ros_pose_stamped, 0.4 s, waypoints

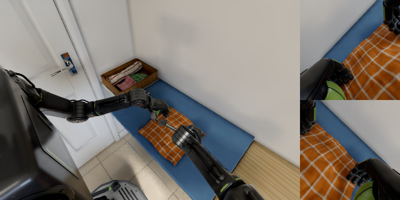R 498 -108 34, 0 0 -100, 99 14 0, 44, tips 15 17 125, 21 76 126, 4 76 125, -13 77 121, -28 78 109. L 504 77 33, 1 0 -100, -98 22 -1, 45, tips 15 -17 125, 21 -76 125, 4 -76 125, -13 -77 122, -28 -79 109. Base. Camera 162 -265 669, 44 54 -72, 75 -66 -4
right_pose: {position: {x: 0.4977, y: -0.1083, z: 0.0338}, orientation: {x: -0.654, y: -0.756, z: -0.002, w: 0.001}}
right_gripper: {position: 0.0442}
right_thumb: {thumb_x: 0.0150, thumb_y: 0.0169, thumb_z: 0.1246}
right_index: {index_x: 0.0211, index_y: 0.0762, index_z: 0.1255}
right_middle: {middle_x: 0.0040, middle_y: 0.0760, middle_z: 0.1252}
right_ring: {ring_x: -0.0125, ring_y: 0.0771, ring_z: 0.1214}
right_little: {little_x: -0.0275, little_y: 0.0784, little_z: 0.1090}
left_pose: {position: {x: 0.5040, y: 0.0767, z: 0.0334}, orientation: {x: -0.626, y: 0.780, z: -0.002, w: 0.004}}
left_gripper: {position: 0.0445}
left_thumb: {thumb_x: 0.0148, thumb_y: -0.0167, thumb_z: 0.1247}
left_index: {index_x: 0.0207, index_y: -0.0764, index_z: 0.1252}
left_middle: {middle_x: 0.0037, middle_y: -0.0760, middle_z: 0.1254}
left_ring: {ring_x: -0.0126, ring_y: -0.0769, ring_z: 0.1220}
left_little: {little_x: -0.0276, little_y: -0.0789, little_z: 0.1093}
base: {forward: 0.0000, left: 0.0000, turn_left: 0.000}

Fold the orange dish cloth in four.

right_pose: {position: {x: 0.4970, y: -0.1067, z: 0.0158}, orientation: {x: -0.654, y: -0.756, z: -0.002, w: 0.001}}
right_gripper: {position: 0.0445}
right_thumb: {thumb_x: 0.0154, thumb_y: 0.0164, thumb_z: 0.1245}
right_middle: {middle_x: 0.0041, middle_y: 0.0754, middle_z: 0.1260}
right_little: {little_x: -0.0275, little_y: 0.0785, little_z: 0.1090}
left_pose: {position: {x: 0.5014, y: 0.0795, z: 0.0153}, orientation: {x: -0.626, y: 0.780, z: -0.002, w: 0.004}}
left_gripper: {position: 0.0443}
left_thumb: {thumb_x: 0.0146, thumb_y: -0.0166, thumb_z: 0.1246}
left_index: {index_x: 0.0207, index_y: -0.0765, index_z: 0.1251}
left_middle: {middle_x: 0.0038, middle_y: -0.0760, middle_z: 0.1254}
left_ring: {ring_x: -0.0126, ring_y: -0.0771, ring_z: 0.1220}
left_little: {little_x: -0.0277, little_y: -0.0791, little_z: 0.1093}
